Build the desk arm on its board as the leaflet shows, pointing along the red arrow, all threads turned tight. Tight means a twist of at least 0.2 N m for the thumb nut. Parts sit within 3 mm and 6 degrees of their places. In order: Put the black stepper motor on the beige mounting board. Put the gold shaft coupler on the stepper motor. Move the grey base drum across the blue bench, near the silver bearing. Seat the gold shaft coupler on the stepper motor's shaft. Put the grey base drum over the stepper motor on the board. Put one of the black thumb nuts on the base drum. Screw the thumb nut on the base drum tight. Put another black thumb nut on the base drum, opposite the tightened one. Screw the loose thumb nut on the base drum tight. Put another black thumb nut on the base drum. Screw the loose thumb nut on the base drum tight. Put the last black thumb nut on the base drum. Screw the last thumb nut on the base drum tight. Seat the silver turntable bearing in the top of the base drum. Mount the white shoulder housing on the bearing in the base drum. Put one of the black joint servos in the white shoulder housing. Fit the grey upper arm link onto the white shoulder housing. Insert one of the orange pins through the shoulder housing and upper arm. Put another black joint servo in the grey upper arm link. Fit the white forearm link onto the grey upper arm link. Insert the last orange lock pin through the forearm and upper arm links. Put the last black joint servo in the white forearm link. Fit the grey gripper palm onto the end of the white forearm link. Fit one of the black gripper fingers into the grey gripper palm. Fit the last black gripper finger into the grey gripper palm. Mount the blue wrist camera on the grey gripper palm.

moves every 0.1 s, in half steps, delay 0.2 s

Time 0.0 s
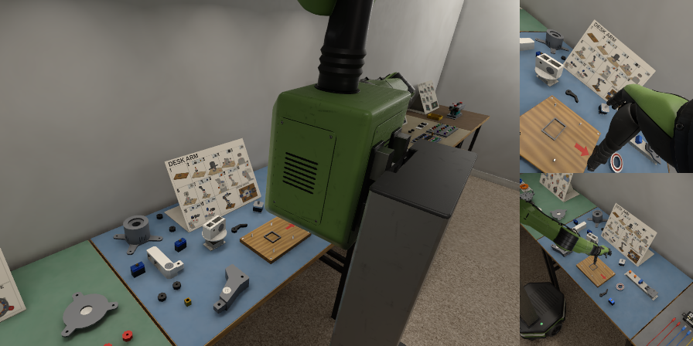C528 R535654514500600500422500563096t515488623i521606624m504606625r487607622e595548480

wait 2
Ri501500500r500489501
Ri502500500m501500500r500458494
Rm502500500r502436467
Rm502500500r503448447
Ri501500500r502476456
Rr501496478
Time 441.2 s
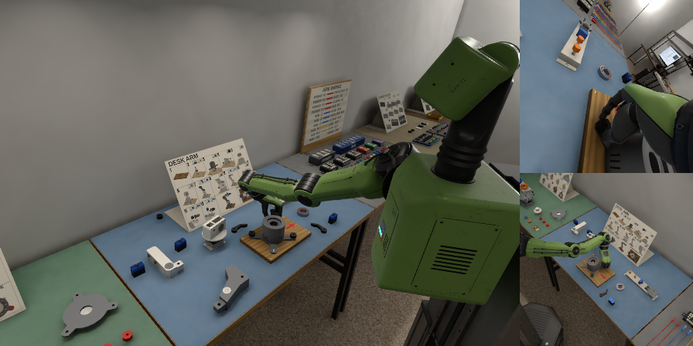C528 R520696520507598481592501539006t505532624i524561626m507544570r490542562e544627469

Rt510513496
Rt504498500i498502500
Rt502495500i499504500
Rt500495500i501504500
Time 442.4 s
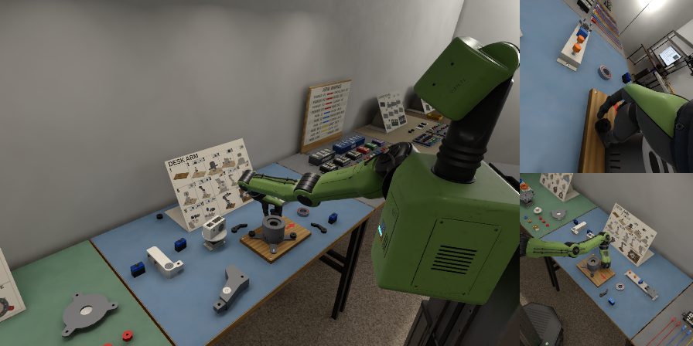C528 R519696520507598481592501539005t499533624i530561625m507544570r490542562e544627469

Rt511508499
Rt511508499i495491497
Rt511508498i494491497
Rt512509497i494491496
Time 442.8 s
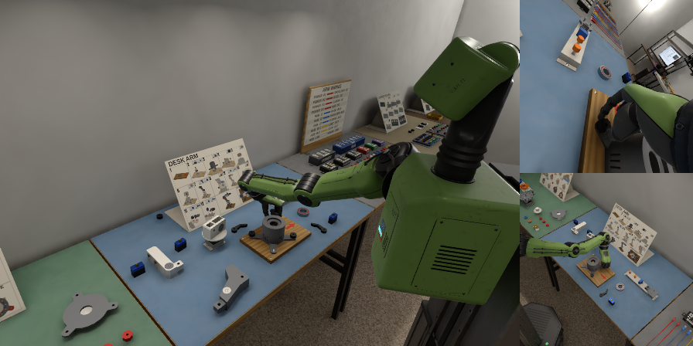C528 R519696520507598481592501539002t502535624i527559625m507544570r490542562e544627469

Rt513510497i494490496
Rt513511497i495489496
Rt512512496i495489496
hold
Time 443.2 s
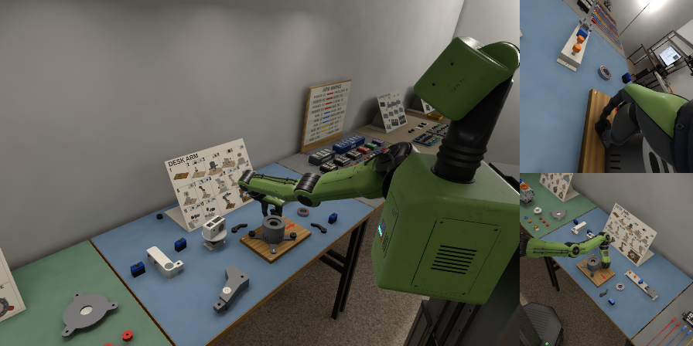C528 R519696520507598481592501539007t506531624i523562626m507544570r490542562e544627469

Rt505499499i497501499
Rt503496500i499503500
Rt501495500i499504500
Rt496497500i503502500
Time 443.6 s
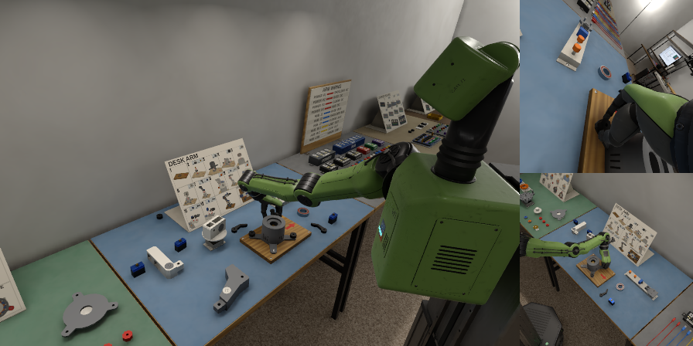C528 R519696520507598481592501539011t514529624i516565626m507544570r490542562e544627469

Rt490500500i509499500
Rt486505500i514495500
Rt487507500i513493500
Rt494509500i506492499
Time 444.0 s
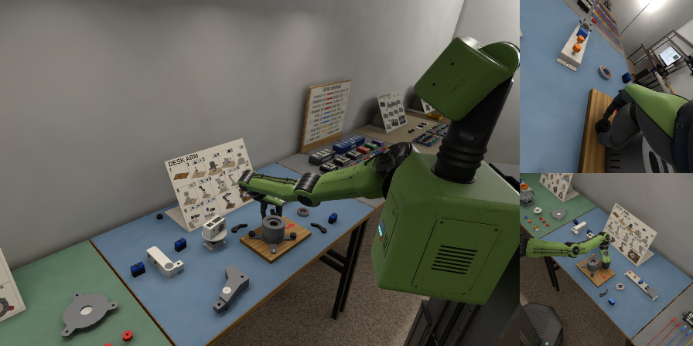C528 R519696520507598481592501539016t511525624i519568626m507544570r490542562e544627469

Rt503511500i498490498
Rt509513499i493488497
Rt512508499
hold
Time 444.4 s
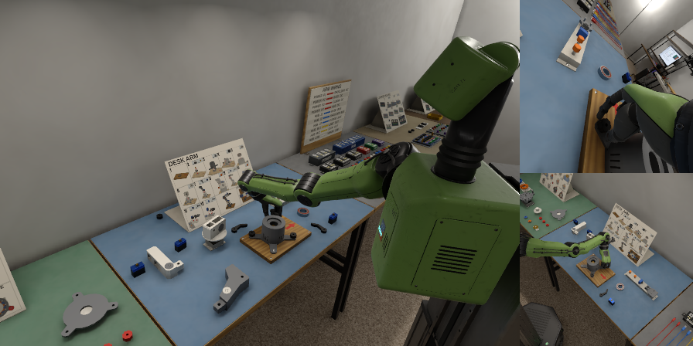C528 R519696520507598481592501539003t500534624i530559625m507544570r490542562e544627469

Ri495491497
Rt510508498i494491496
Rt511509498i493491496
Rt512510497i494491496
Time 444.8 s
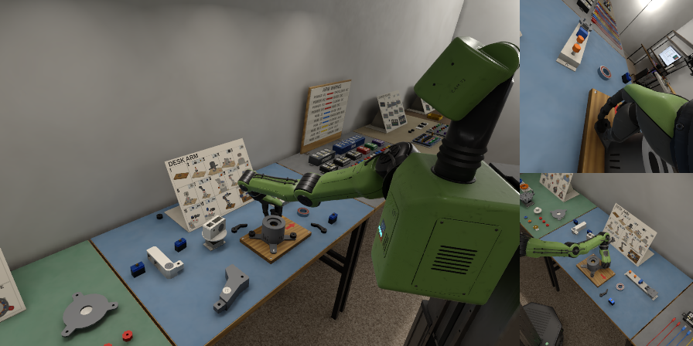C528 R519696520507598481592501539003t503534624i528559626m507544570r490542562e544627469

Rt512511497i494490496
Rt512512496i495489496
Rt511512496
Rt506499500i497500500
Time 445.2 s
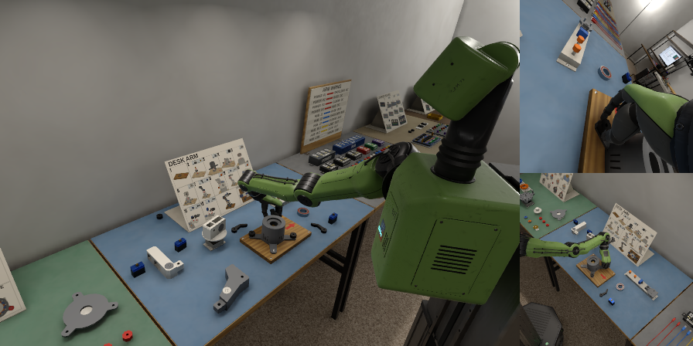C528 R519696520507598481592501539008t507531624i521563626m507544570r490542562e544627469

Rt504497500i498503500
Rt503495500i499505500
Rt499496500i501503500
Rt493499500i507501500
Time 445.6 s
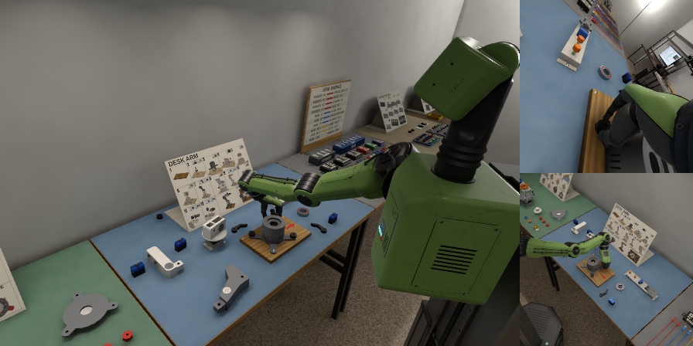C528 R519696520507598481592501539011t513529624i516565626m507544570r490542562e544627469

Rt487503500i512497500
Rt486507500i514493500
Rt491508499i509492499
Rt499510499i501491498
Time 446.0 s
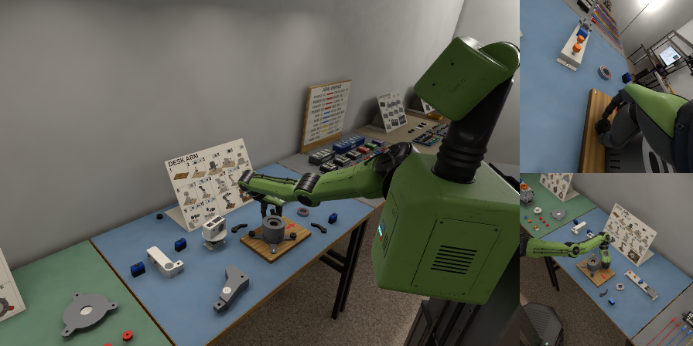C528 R519696520507598481592501539015t508526624i522568626m507544570r490542562e544627469

Rt507512499i495489497
Rt510513499i493488497
Rt511508500i495491498
Rt511507499i495492497
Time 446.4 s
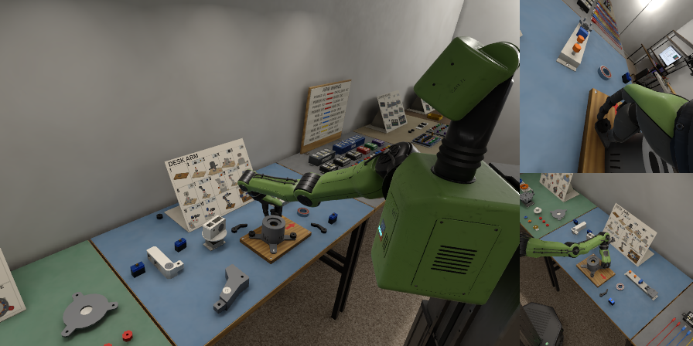C528 R519696520507598481592501539002t501535624i529558625m507544570r490542562e544627469

Ri495492497
Rt512508498i494492496
Rt513509497i494491496
Ri494491496
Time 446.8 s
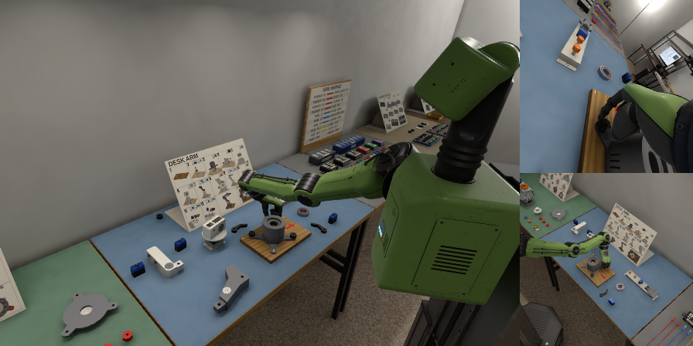C528 R519696520507598481592501539003t503534624i527559626m507544570r490542562e544627469

Rt513510497i494490496
Rt514511497
Ri497489497
Rt509497500i497503500
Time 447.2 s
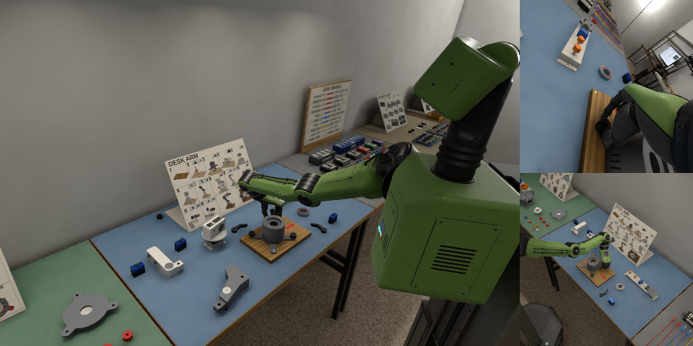C528 R519696520507598481592501539007t505532624i520562626m507544570r490542562e544627469

Rt508495500i498506500
Rt505495500
Rt497498500i504502500
Rt490501500i510498500
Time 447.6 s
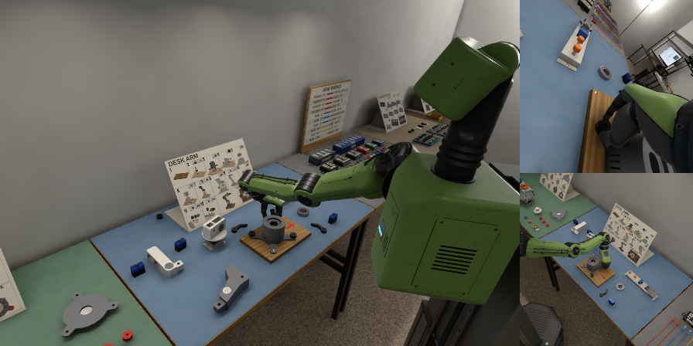C528 R519696520507598481592501539013t513527624i516566626m507544570r490542562e544627469

Rt486506500i514495500
Rt488507500i512493500
Rt495509500i504492499
Rt504511500i497489498
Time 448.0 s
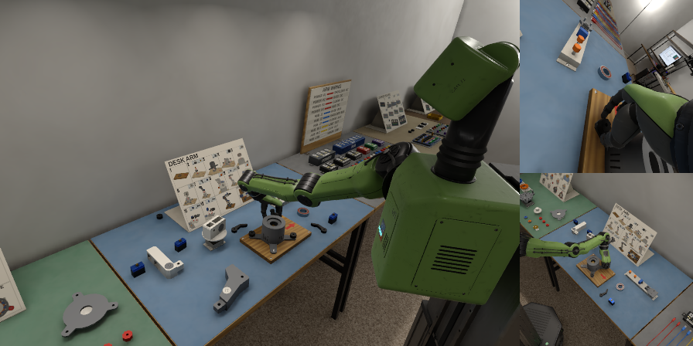C528 R519696520507598481592501539015t508526624i523567626m507544570r490542562e544627469

Rt510513499i493487497
Rt512509499i494491497
Rt511508499
Rt511508499i494492497
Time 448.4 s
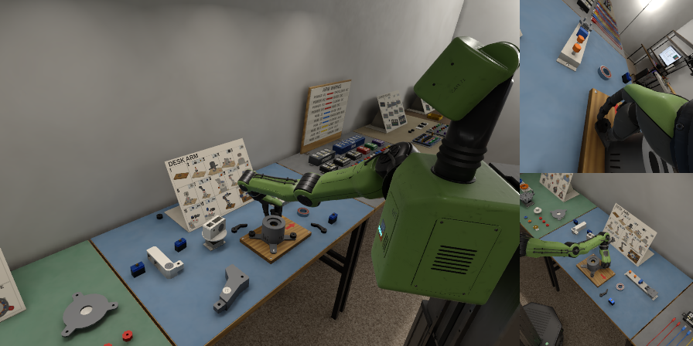C528 R519696520507598481592501539002t501534625i529558625m507544570r490542562e544627469

Rt512508498
Rt512509497i494492496
Rt512510496i494492496
Rt512511496i494491496
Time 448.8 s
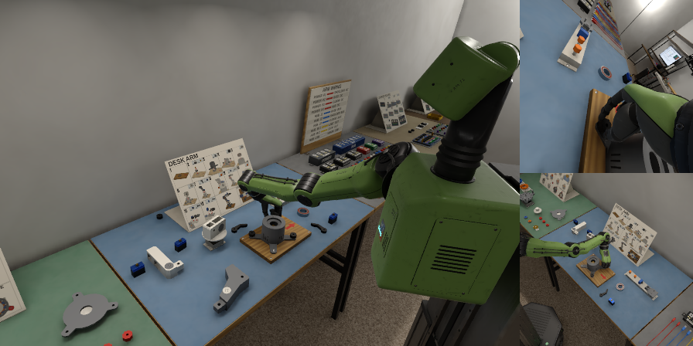C528 R519696520507598481592501539004t504533625i526559626m507544570r490542562e544627469

Rt512511497i494491497
Rt512512497
Rt507512497
Rt506506498i499495498
